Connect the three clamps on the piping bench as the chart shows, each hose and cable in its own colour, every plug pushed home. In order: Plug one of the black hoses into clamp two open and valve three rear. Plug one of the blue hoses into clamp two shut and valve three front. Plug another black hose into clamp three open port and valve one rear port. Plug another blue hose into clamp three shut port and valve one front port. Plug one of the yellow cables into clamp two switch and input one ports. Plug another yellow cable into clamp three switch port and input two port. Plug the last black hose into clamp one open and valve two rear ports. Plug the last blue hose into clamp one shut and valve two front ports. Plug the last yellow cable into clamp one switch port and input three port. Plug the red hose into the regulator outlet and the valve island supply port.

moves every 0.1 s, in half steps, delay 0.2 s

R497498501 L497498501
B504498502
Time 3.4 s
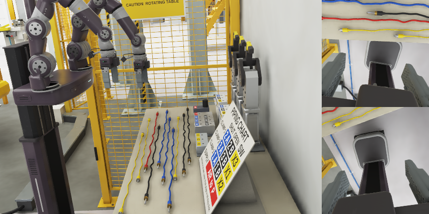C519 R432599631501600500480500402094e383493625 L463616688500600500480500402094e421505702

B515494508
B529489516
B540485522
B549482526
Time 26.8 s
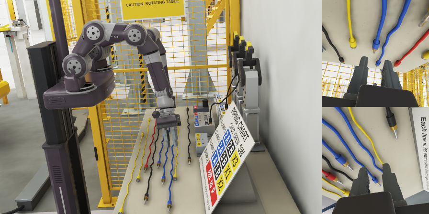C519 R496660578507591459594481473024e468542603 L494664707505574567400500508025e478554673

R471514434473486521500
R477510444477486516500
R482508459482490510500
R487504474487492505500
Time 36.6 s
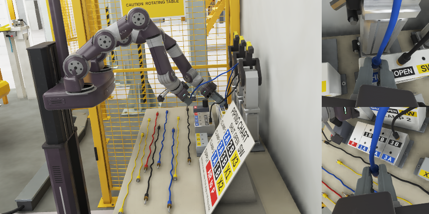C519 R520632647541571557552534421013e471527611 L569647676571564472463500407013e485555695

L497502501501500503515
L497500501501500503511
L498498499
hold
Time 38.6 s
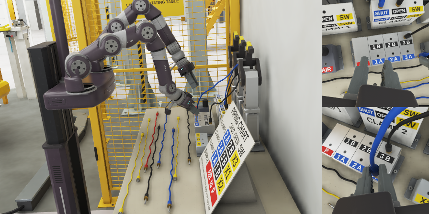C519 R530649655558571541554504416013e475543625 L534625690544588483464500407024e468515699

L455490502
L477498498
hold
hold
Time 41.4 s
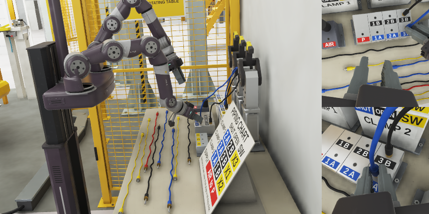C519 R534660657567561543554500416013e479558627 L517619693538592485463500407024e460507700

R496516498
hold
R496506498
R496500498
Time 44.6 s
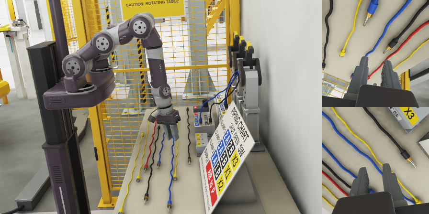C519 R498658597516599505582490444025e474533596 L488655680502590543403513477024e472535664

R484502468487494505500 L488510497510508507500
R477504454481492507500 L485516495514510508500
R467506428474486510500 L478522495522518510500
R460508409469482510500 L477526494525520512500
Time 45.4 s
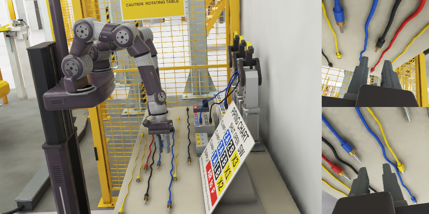C519 R487661569506597476592485464025e459541590 L481663678501577564400502499024e469550650

R461506407467482516500
R463506408466484517500 L499500502
R462506410468484518500
R464504415470484517500
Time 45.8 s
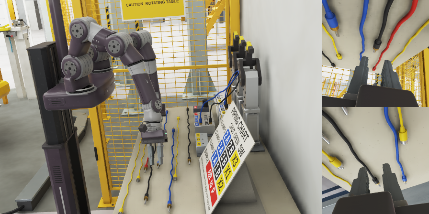C519 R479663548501589454597489480025e452548586 L480664677502574567400500504024e468554647

R468502426474486514500
R475502445478490510500
R483502466486494507500
R488500483491496505500
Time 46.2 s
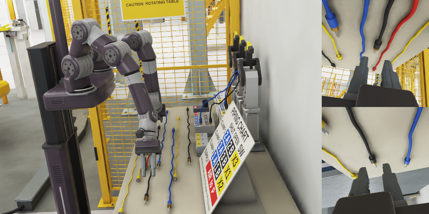C519 R473665532497579439600497491025e449556580 L480664677502574567400500503024e468554647

R495498496
hold
hold
hold
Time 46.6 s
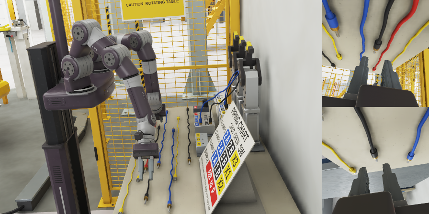C519 R471665526496574433600500494025e448559579 L480664677502574567400500503024e468554647

hold
R498498504
hold
R498498504
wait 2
R499506493500500500496 L498510510500500500497
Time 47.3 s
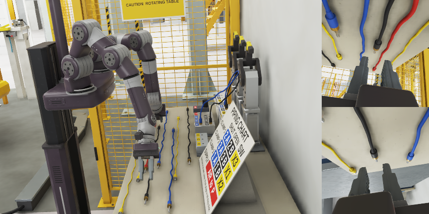C519 R471665527496574433600500494025e449559579 L480664677502574567400500503024e468554647

R497516483 L497522521500502500500
R496526474500498500500 L497532530498504499500
R494534469 L499540535498504499500
R496534474 L501538527
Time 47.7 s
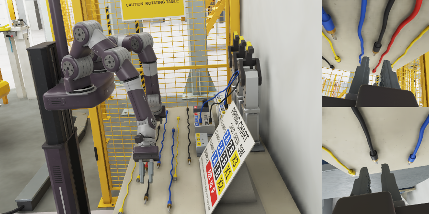C519 R471668524496574433600500494021e449561578 L480668680503574567400500504021e469556648

R496530485 L501528516
R499522493 L500520509
R498512499 L500514504
R497504501
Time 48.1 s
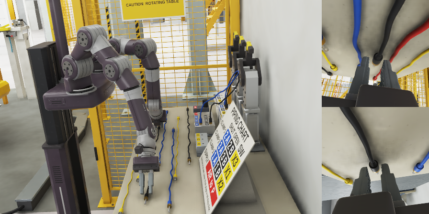C519 R470676518496574433600501495021e449569573 L480676685504574567400500505021e472563650

hold
hold
hold
hold
R499498502500498500479 L499500502500500500478
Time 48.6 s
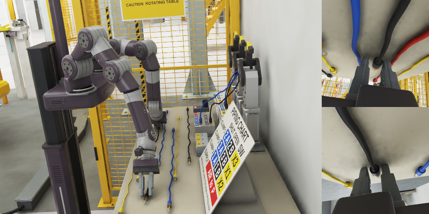C519 R470677518496574433600500495021e449571573 L480677685504574567400500506021e472565650

hold
hold
hold
hold
hold
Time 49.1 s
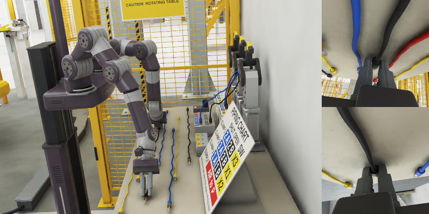C519 R470677518497574433600500496013e449571573 L480677685504574567400500506013e473565650

R499496502 L497498501
R499490502501502498500 L497492501498500499500
R497482501503504497500 L499484502496498498500
R498470504507506494500 L498470504493492497500
R501456507510508492500 L500458504489488495500
R506448516514510489500 L506452505485486493500
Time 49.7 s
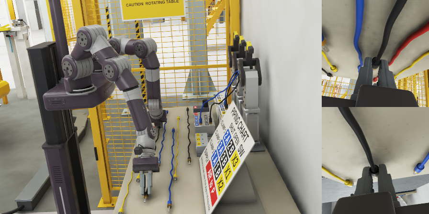C519 R470676518497575434600499494013e448569573 L481675685504575566400501505013e473563651

R515446525516514485500 L512450508481484494500
R525448538517518481500 L517452510476480491500
R533452548518518480500 L522456510473478488500
R537454554518518480500 L524458509474478486500
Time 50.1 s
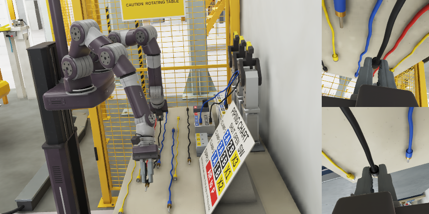C519 R473664522500582443598489484013e447557573 L483664686501584555400506493013e474549657

R536452556519518478500 L524458509473480483500
R536452556521518479500 L526458510473480483500
R536452556521518479500 L525458512474478484500
R538454557523520480500 L524458509475478482500
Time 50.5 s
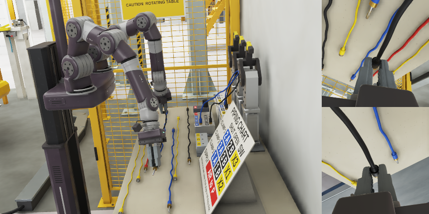C519 R481654534507589454592477469013e447544578 L489655688505593536404515475013e475535670

R539452555523520480500 L525458507475478482500
R540450556523520480500 L526458510475478482500
R540452558524520480500 L526458510475478482500
R540452558525518479500 L527458508474478484500
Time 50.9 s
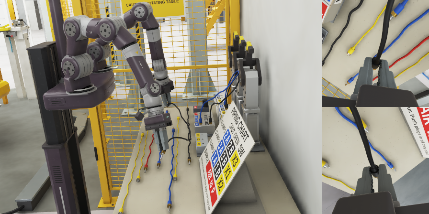C519 R490643546516593467582469452013e447532581 L495646689513597519413521455013e471523681

R538454557524516476500 L525460507476478485500
R530464549522514481500 L520470505481482489500
R522474539517510486500 L516478503484486493500
R520482533515508487500 L515482500485490493500
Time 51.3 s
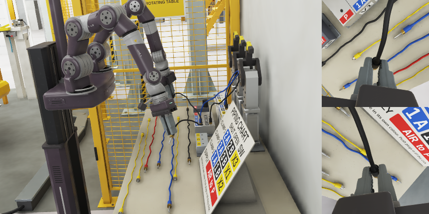C519 R498634557526594479571467438013e449521584 L501638691523597505423521440013e464516691

R520480533515508487500 L515480500485490493500
R522478539517510486500 L514480502485488495500
R524476548520510485500e511488501 L517478501483486494500e485496518
R526476554524510487500e500494504 L517476501479484493500e479498517
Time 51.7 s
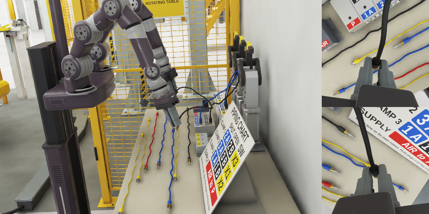C519 R504628565535593489561468428013e453513583 L506633691528596495431517429013e461514695

R529468562525512483500e494488517 L522470501476480491500
R536462571529516480500e494486523 L528466502473480492500
R541460574529516480500e495488526 L530466503471480496500
R544460573530516478500e496490527 L532466502469480501500
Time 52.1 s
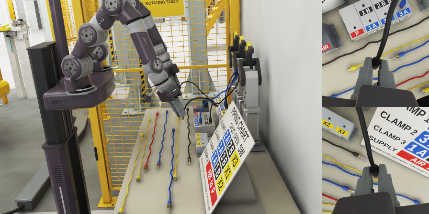C519 R510622577546589501551475418013e454509586 L511627691535592484442508419013e457513699

R543460570528516478500e497492525 L532466502470482504500
R543460570528516478500e500496524 L532466502471484502500
R545468565527514479500e510506522 L528472502472486498500
R550484558524512482500e524518520 L523480502477486496500
